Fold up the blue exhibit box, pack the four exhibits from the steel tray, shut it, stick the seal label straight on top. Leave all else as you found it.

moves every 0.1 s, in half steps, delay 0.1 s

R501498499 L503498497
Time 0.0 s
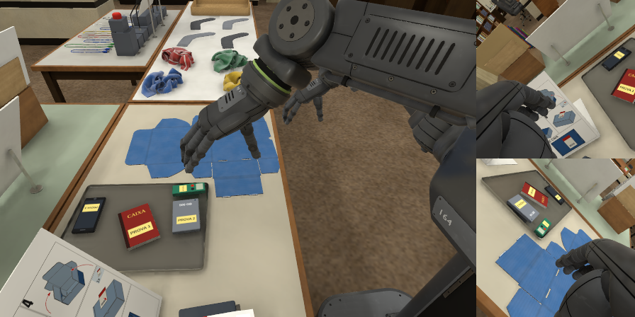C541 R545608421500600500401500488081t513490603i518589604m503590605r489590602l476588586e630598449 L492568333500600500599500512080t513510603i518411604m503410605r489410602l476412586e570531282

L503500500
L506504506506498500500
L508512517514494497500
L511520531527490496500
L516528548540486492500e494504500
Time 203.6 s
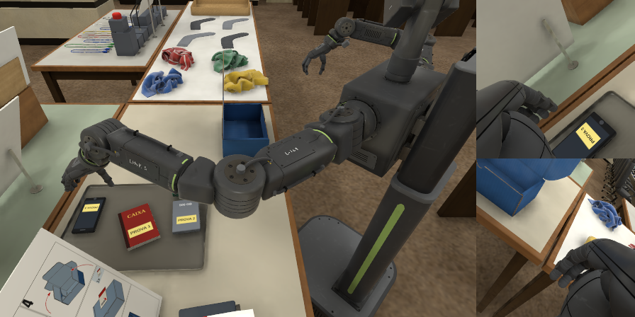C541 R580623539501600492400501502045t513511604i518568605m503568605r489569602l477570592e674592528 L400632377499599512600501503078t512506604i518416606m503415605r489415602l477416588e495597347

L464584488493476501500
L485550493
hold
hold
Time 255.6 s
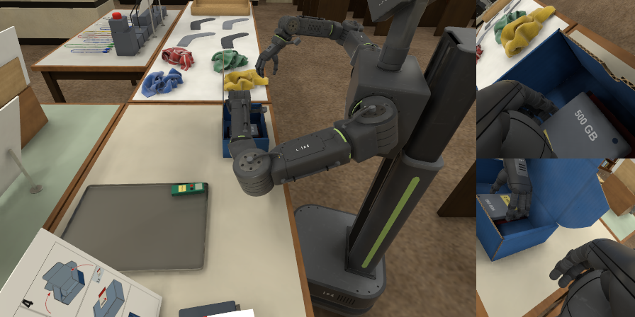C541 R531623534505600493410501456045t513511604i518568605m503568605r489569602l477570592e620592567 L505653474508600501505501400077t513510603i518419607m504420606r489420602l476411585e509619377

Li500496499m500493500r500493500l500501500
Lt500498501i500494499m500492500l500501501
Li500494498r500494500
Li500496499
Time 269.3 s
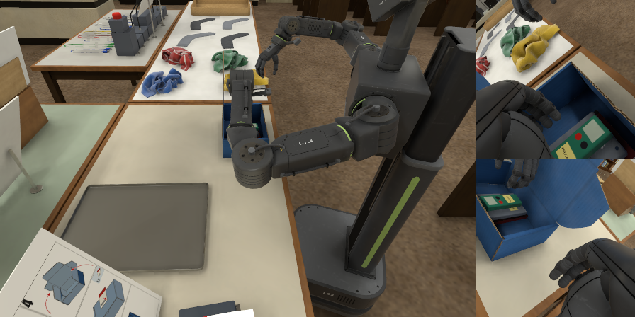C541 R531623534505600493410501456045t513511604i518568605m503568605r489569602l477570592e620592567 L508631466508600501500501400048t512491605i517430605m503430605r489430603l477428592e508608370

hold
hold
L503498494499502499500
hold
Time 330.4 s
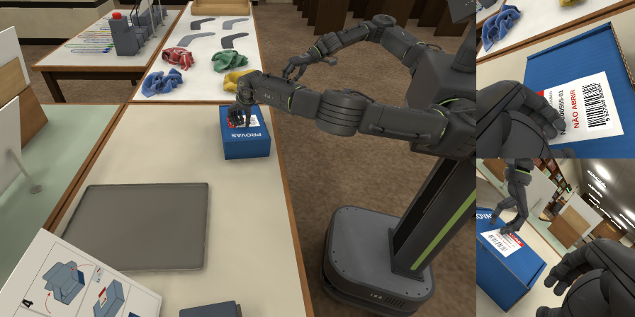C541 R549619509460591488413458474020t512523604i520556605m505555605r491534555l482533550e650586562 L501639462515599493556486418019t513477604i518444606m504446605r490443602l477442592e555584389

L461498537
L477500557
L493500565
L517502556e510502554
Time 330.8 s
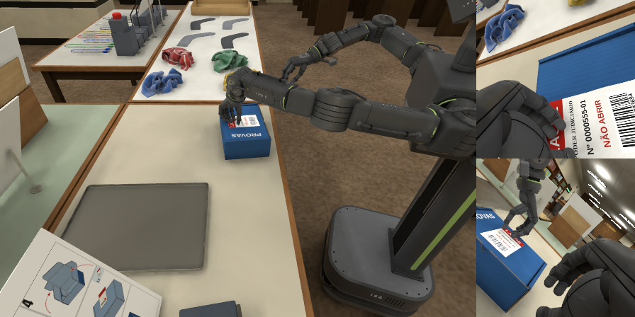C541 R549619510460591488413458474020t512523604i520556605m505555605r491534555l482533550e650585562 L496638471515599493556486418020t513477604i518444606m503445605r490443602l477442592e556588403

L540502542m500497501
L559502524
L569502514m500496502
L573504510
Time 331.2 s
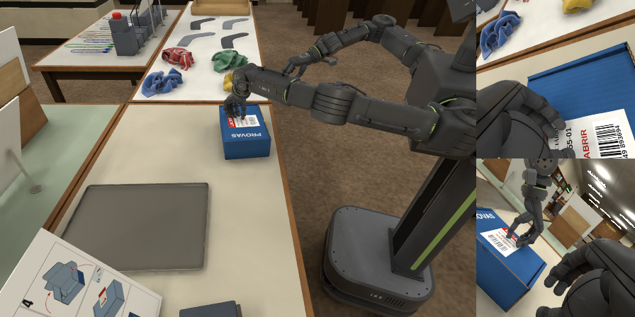C541 R549619510460591488413458474020t512523604i520556605m505555605r491534555l482533550e650585562 L503639475514599493556486419020t513477604i518444606m503444605r490443602l477442592e556584402

L575504509
L575504509
L572506509m501498501e505470482
L554506504m501499501
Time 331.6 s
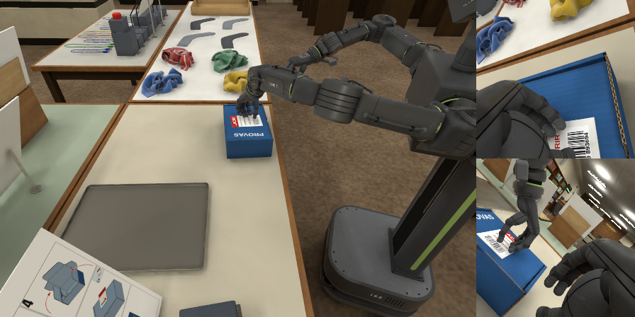C541 R549619509460591488413458474020t512523604i520556605m505555605r491534555l482533550e650585562 L514639477514599494557487419021t513477604i518444606m503443606r490443602l477442592e557579396

hold
hold
Lm501500501
hold
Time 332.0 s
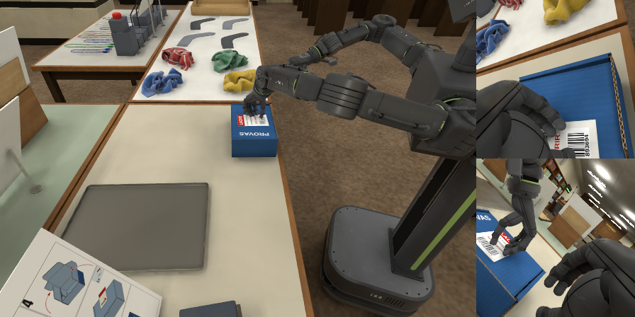C541 R549619510460591488413458474020t512523604i520556605m505555605r491534555l482533550e650585562 L517639478514599494557487419020t513477604i518445606m503443605r490443602l477442592e557577396

hold
L504494499i500500499
L510484499500500500500
L534482498m501501500
L554486496500500500500m500501499
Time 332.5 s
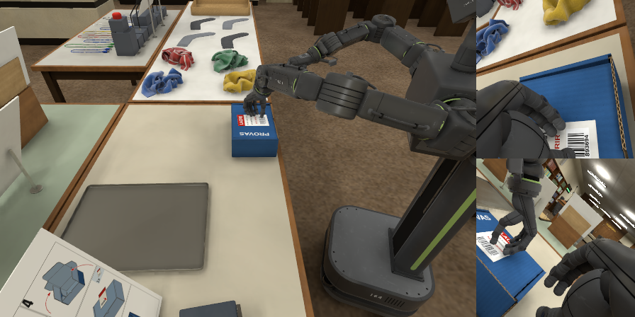C541 R549619510460591488413458474020t512523604i520556605m505555605r491534555l482533550e650585562 L519637478514599494557487419020t513477604i518445605m504443606r490443602l477442592e557575395

L552502494499502499500
L534514495i500500501
L514516497
hold
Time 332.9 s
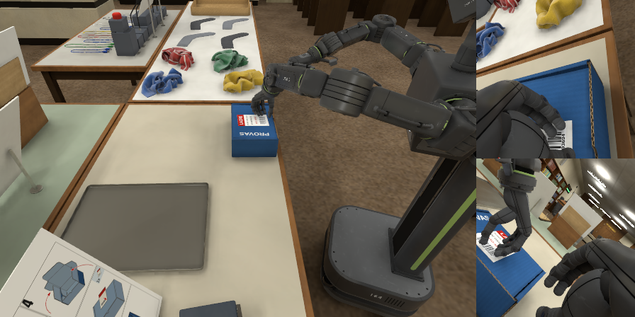C541 R549619510460591488413458474020t512523604i520556605m505555605r491534555l482533550e650585562 L525639477514599493556486418020t513477604i518444606m504444605r490443602l477442592e558574393

L501494499
L502482493
L502480476e503488480
L501488458e504488463
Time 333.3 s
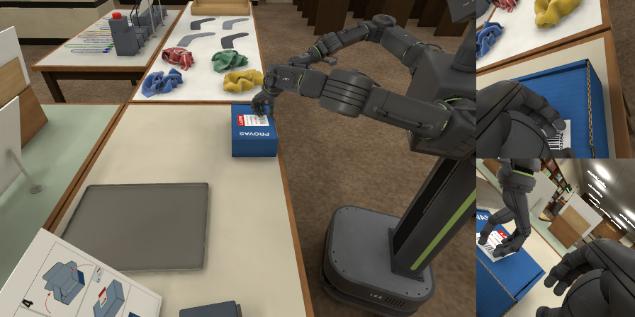C541 R549619510460591488413458474020t512523604i520556605m505555605r491534555l482533550e650585562 L526637477515599493556486418020t513477604i518445606m504444605r490443602l477442592e558573392

L502504459
L502516473
L502518487
L502508496
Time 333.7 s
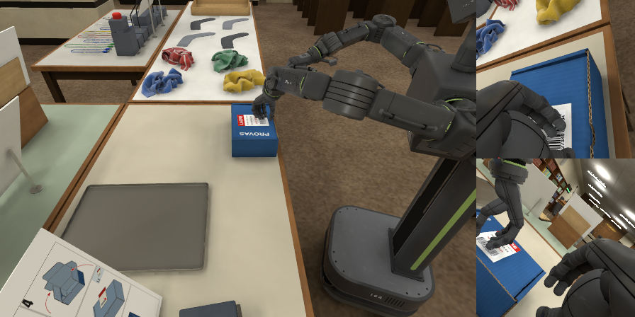C541 R549619509460591488413458474020t512523604i520556605m505555605r491534555l482533550e650585562 L526639472515599493556486418020t513477604i518445606m504444605r490443602l477442592e558572388

L501492499
L503482494
L502482476
L501490458
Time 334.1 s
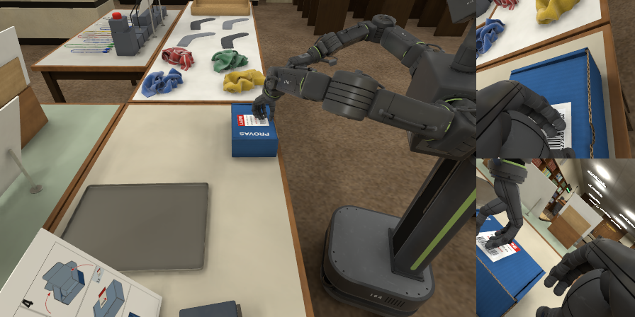C541 R549619510460591488413458474020t512523604i520556605m505555605r491534555l482533550e650585562 L526637471515599493556486418020t513477604i518445606m504444605r490443602l477442592e558572387

L502504459
L502516473
L503516489
hold
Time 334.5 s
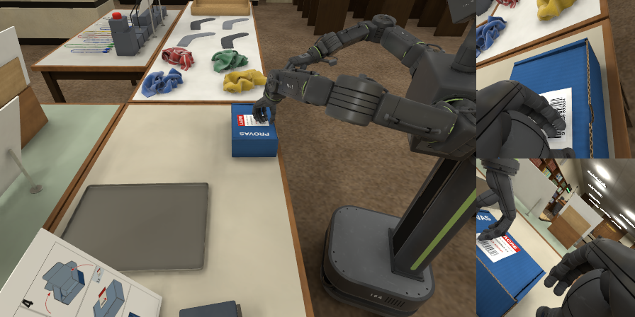C541 R549619509460591488413458474020t512523604i520556605m505555605r491534555l482533550e650585562 L526639466515599493556486418020t513477604i518445606m504444605r490443602l477442592e558572382

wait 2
L501502499
L501506499m499500500
hold
L500504497
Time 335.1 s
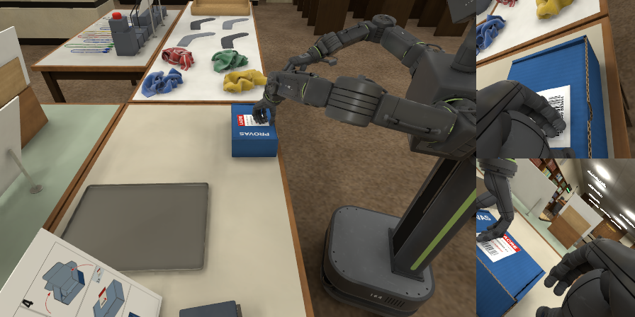C541 R549619510460591488413458474020t512523604i520556605m505555605r491534555l482533550e650585562 L526639466515599493556486418019t513477604i518445606m503445605r490443602l477442592e558573382

L500494497
L500484500m500499501e503492506
L501482518e501492524
L502488540e499498540
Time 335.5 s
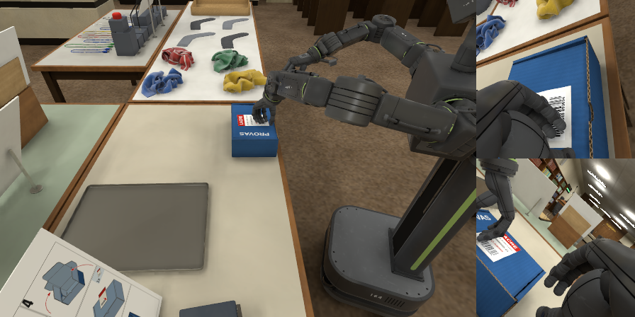C541 R549619509460591488413458474020t512523604i520556605m505555605r491534555l482533550e650586562 L525638467515599493556486418020t513477604i518445606m503444605r490443602l477442592e559572383

L503504538e496506540
L501518524e495512527
L501518507
L501508499
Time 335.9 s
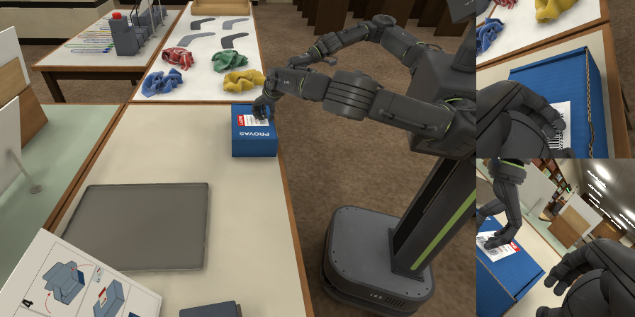C541 R549619510460591488413458474020t512523604i520556605m505555605r491534555l482533550e650585562 L525639472515599493556486418020t513477604i518445606m503445605r490443602l477442592e558573388

L503494497
L503486500
L501484521
L501488538
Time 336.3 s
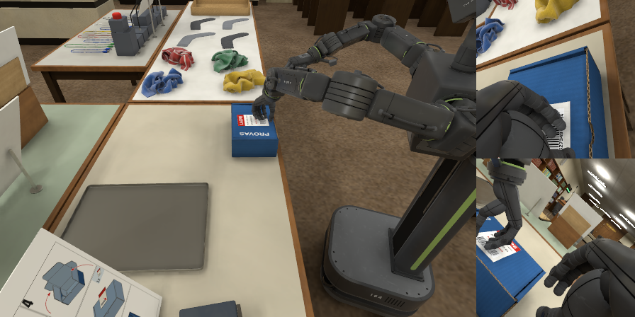C541 R549619509460591488413458474020t512523604i520556605m505555605r491534555l482533550e650585562 L525638473515599493556486418020t513477604i518445606m503444605r490443602l477442592e558572388

L502504537
L502516523
L501516507
hold
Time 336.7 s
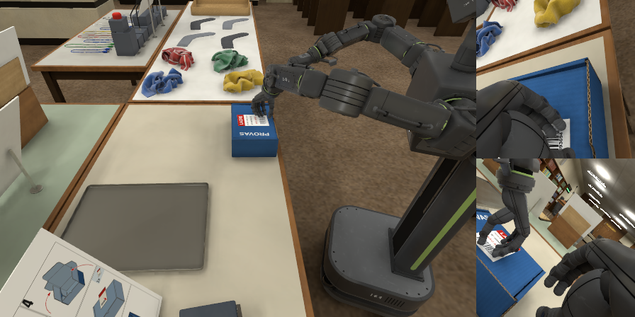C541 R549619510460591488413458474020t512523604i520556605m505555605r491534555l482533550e650585562 L525639478515599493556486418020t513477604i518445606m503445605r490443602l477442592e558574393

L503506497
hold
hold
Rt500497500i500503500m500503500 L503474494t500503501i500496500m501496501r500497500l500497500
Rt500491500i500509500m500509500 L507446487500500500500t500509501i500489500m501489501r500492500l500491500e509472486
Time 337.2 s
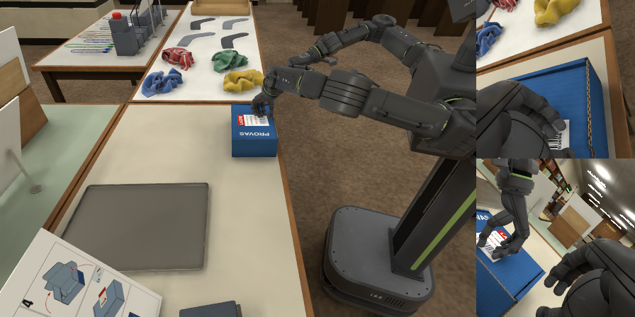C541 R549619510460591488413458474020t512523604i520556605m505555605r491534555l482533550e650585562 L525639478514599493556486418019t513477604i518445606m503445605r490443602l477442592e558574393

Rt500486500i500514500m500514500 L514430456503500503500t500514500i500484499m501484500r500487500l500486500e514458451
Rt500483500i500517500m500517500 L522434421506498503500t500517500i500483500m500485500r500488500l500486500e519454416
L528448390506498503500m499489500r500488500
L531460373506498503500l501496499
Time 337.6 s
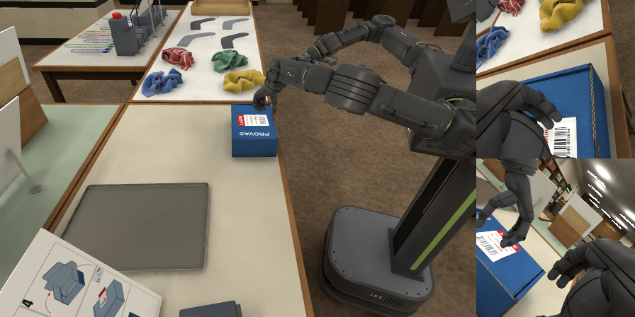C541 R549619510460591488413458474051t512508605i520572606m505571605r491534555l482533550e650586562 L527630471513599495556489418051t513492605i518427605m504428605r490430602l477426592e561567382

L534466368506498503500l500497499
L534470365506498503500
L536470364506498503500e553508361
L536472364506498503500e561520364
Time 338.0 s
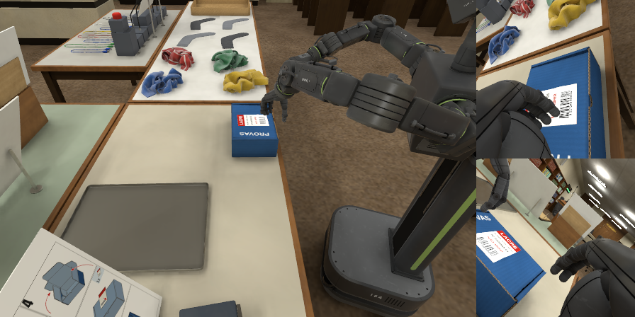C541 R549619509460591488413458474060t512503604i520575605m505575605r491534555l482533550e650586562 L532624450510599499558493419060t513497605i518424606m503425606r490425602l477423591e567566359

L534470365506498503500e570530367
L536472366506498503500
L536470366506500503500
L534474373506500503500
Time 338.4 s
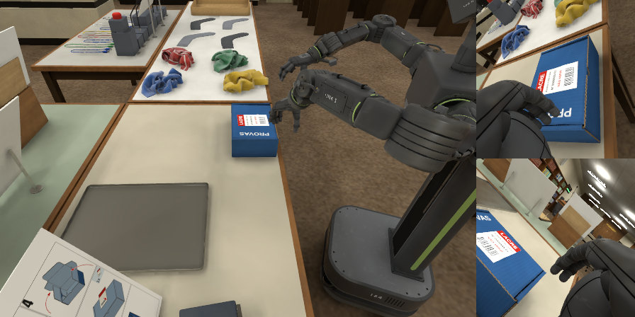C541 R549619509460591488413458474060t512503604i520575605m505575605r491534555l482533550e650586562 L538619428508600503559498419060t513497605i518424606m503425606r490424602l477422591e580572337

L525482407
L514490448
L506496480499500499500
hold
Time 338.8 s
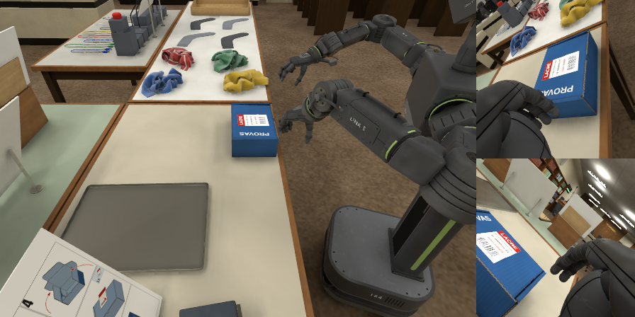C541 R549619509460591488413458474060t512503604i520575605m505575605r491534555l482533550e650586562 L541617414506600506559501419060t513497605i518424606m503425606r490424602l477422591e587580328

hold
hold
hold
hold
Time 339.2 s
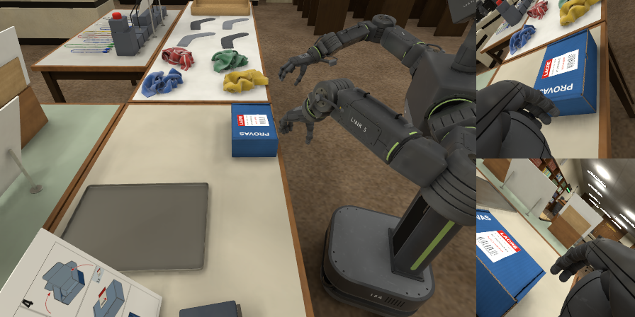C541 R549619509460591488413458474060t512503604i520575605m505575605r491534555l482533550e650586562 L541617414507600505559500419060t513497605i518424606m503425606r490424602l477422591e588580328

hold
hold
hold
hold
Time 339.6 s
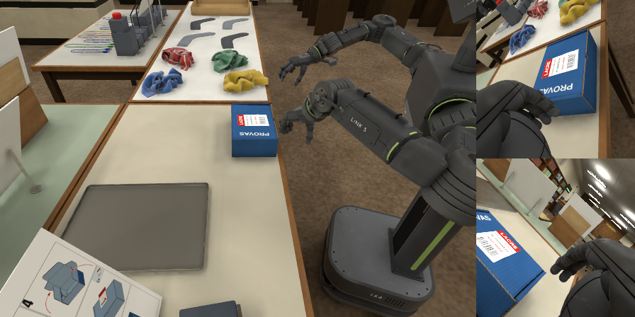C541 R549619509460591488413458474060t512503604i520575605m505575605r491534555l482533550e650586562 L541617414507600505559500419060t513497605i518424606m503425606r490424602l477422591e588580328

hold
hold
hold
hold
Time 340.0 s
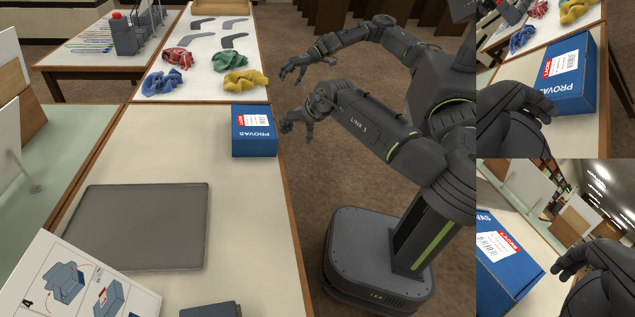C541 R549619509460591488413458474060t512503604i520575605m505575605r491534555l482533550e650586562 L541617414507600505559500419060t513497605i518424606m503425606r490424602l477422591e588580328

done
